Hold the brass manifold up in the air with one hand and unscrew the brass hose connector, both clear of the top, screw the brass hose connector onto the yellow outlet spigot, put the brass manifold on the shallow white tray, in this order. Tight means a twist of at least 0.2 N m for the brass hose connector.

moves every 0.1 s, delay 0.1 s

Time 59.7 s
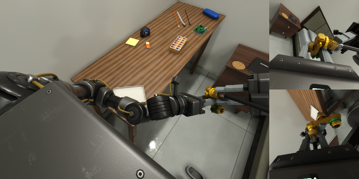C554 R569599314422552535527578443030e643568230 L574612320595513527529436429036e456624335

R500498501489523525500
R500499501489523526500
R500499501489524526500
R500499501489524526500
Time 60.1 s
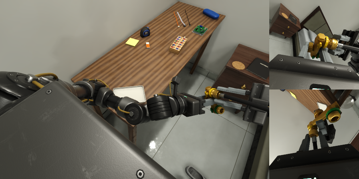C554 R569598315422531554481570431030e643583218 L574612320595513527529436429036e456624335

R501499501489523526500
R501499501489523526500
R501499501488523526500
R501500501488523526500
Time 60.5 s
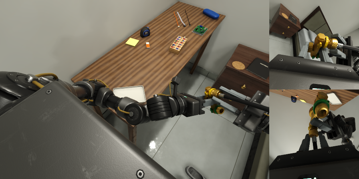C554 R569597316435514575437545437030e638598207 L574612319596513527529436429036e456624335

R501500501489523526500
R501500501489523526500
R502500501489523526500
R502501500489522526500
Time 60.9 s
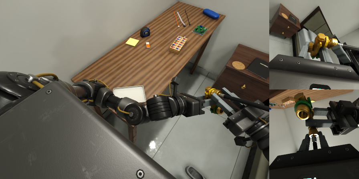C554 R570597316459508591409508458030e631610202 L574612319596513527528436429036e456624334

R502500500489523526500
R502500499489522525500
R501500498491520522500
R501499498492517519500
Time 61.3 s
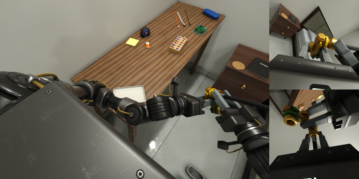C554 R571597317486512598405471490030e620621204 L574612319596512527528436429036e456625334

R501499498494513515500
R500498497495509510500
R500498497498505505500
hold
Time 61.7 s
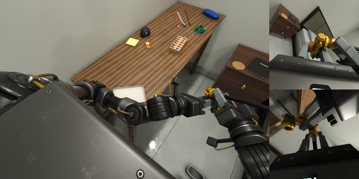C554 R572597316502520598414451512030e606631209 L575612319596512526528436428036e456625334

R499498498500500500500
hold
hold
hold
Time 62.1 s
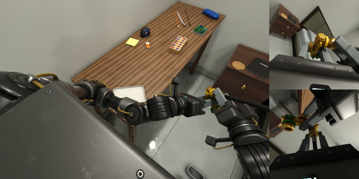C554 R572597316503521598415449514030e604632210 L575611319596512526528436428036e456624334

R498499499500499499513
R498500499
R498500499503496495500e512494494
R498499499507491489500
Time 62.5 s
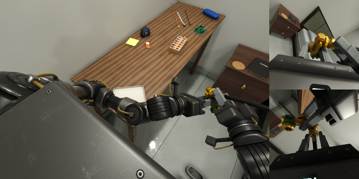C554 R572597316503520598415449513040e604632210 L574612320595513527529436429036e456625334

R499499501512485482500
R499499501517479476500
R497499500521471469500
R496499499523465464500
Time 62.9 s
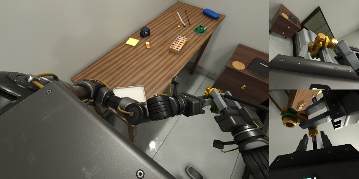C554 R572597317484504599405474485043e615626202 L574612320595513527529436429036e456624335

R497500498524461461500
R497501498522460461500
R497501497521459460500
R497501497519460460500
